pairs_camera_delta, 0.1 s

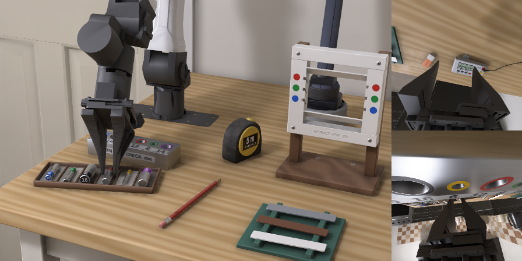R -141 61 1063, -8 94 -32, 99 5 -9, 18. L 382 68 811, 0 92 39, 94 14 -32, 75. Camera 477, 1 -93 -38

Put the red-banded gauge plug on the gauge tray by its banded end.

R: rotation rx=-0.1 ry=+0.0 rz=+0.0 grip=+9 | L: position x=+0 y=+0 z=+0
